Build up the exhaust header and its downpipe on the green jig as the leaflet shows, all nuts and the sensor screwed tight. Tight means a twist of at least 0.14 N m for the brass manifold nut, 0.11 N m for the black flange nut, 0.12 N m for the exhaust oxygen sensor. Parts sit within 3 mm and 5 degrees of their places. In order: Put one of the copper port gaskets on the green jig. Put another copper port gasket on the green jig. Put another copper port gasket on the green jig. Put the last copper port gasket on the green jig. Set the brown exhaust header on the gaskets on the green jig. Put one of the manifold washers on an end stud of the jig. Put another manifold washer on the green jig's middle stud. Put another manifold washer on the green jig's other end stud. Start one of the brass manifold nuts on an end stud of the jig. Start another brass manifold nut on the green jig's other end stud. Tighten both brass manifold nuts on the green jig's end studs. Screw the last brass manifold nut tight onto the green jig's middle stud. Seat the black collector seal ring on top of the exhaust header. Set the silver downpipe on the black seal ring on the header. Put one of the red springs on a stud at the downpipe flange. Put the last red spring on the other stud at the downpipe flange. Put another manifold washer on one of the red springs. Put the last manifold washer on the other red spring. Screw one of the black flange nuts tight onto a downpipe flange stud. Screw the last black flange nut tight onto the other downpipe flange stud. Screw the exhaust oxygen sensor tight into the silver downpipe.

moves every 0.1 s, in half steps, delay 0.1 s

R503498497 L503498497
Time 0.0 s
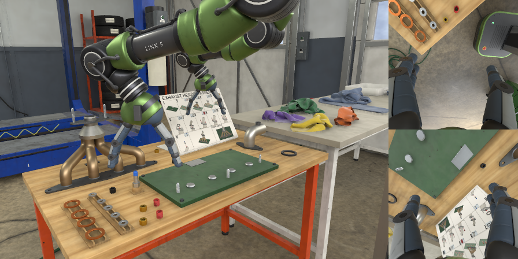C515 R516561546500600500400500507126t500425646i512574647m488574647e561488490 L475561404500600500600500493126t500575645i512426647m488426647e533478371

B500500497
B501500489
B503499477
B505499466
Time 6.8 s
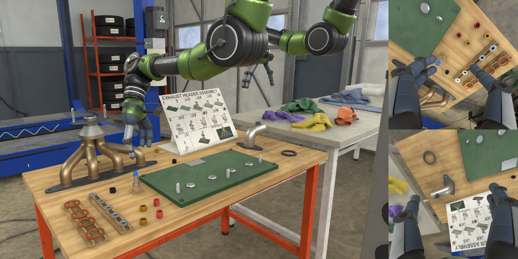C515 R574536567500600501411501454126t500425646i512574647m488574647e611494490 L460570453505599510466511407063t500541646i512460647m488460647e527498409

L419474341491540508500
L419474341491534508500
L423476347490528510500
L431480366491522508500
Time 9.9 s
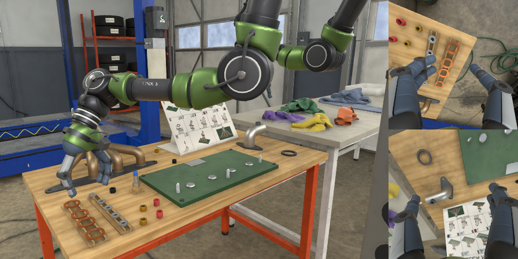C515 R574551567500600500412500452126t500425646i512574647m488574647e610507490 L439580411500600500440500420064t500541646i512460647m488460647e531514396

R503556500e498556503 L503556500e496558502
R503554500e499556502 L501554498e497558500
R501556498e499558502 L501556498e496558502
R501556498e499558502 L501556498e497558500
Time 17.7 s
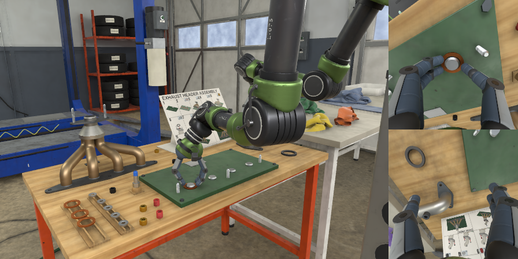C515 R574571567500600500412500452126t500425646i512574647m488574647e610530491 L499607476499600502401500486040t500528645i512471647m488471647e545538397

L430438450
L396444425
L373454409498502499500
L362470398
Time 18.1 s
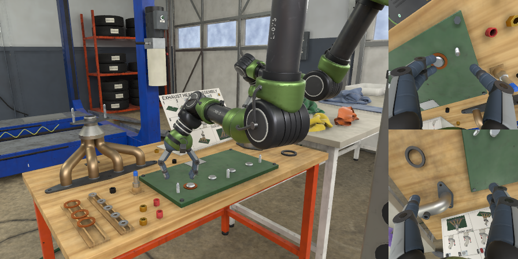C515 R574571567500600500412500452126t500425646i512574647m488574647e610530491 L488598469500600502401500487064t500541645i512460647m488460647e546538394

L357482394497500500500
L355496390499498502500
L355504390499496502500
L355514387
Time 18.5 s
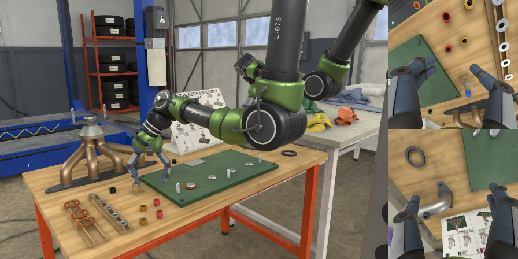C515 R574571567500600500412500452126t500425646i512574647m488574647e610530491 L466595453501600501401501487064t500541645i512460647m488460647e545538393

L356518388499496502500
L358520390
L363520393
L381518408499500504500
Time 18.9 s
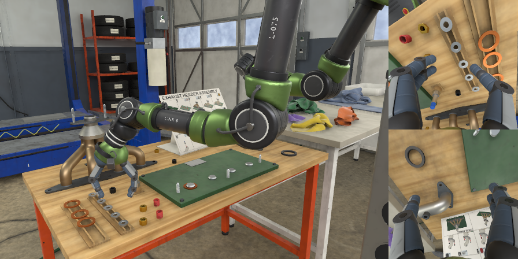C515 R574571567500600500412500452126t500425646i512574647m488574647e610530491 L444598436502600501401502485064t500541645i512460647m488460647e538538396

L403514426499502504500
L438508453
hold
hold
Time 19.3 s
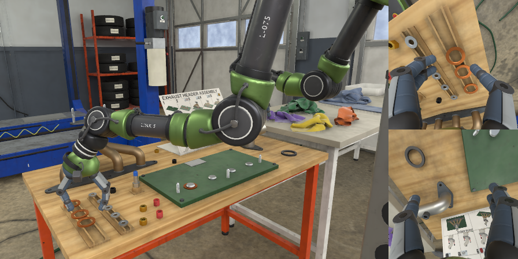C515 R574571567500600500412500452126t500425646i512574647m488574647e610530491 L429601425500600501401500486064t500541645i512460647m488460647e528536398

hold
hold
hold
L503516500t500495500i500505500m500505500
L506532499
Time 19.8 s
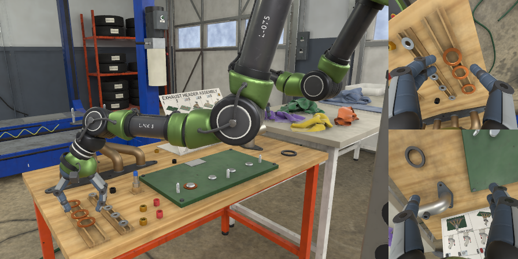C515 R574571567500600500412500452126t500425646i512574647m488574647e610530490 L428601425500600500401500486064t500541645i512460647m488460647e527536398

L506542499t500495500i500505500m500505500
L506540499t500495500i500505500m500505500
L503532500500500500500t500495500i500505500m500505500
L501524498t500495500i500505500m500505500
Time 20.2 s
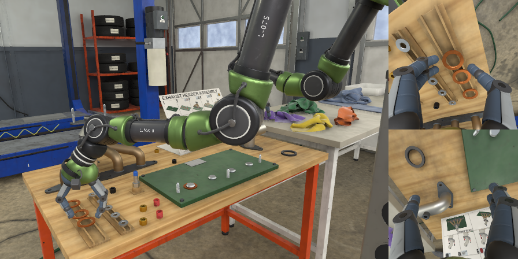C515 R574571567500600500412500452126t500425646i512574647m488574647e610530490 L429606425500600500401500486053t500536645i512465647m488465647e527536398

Lt500495500i500505500m500505500
L501506498t500495500i500505500m500505500
Lt500495500i500506500m500505500
Lt500495500i500506500m500505500
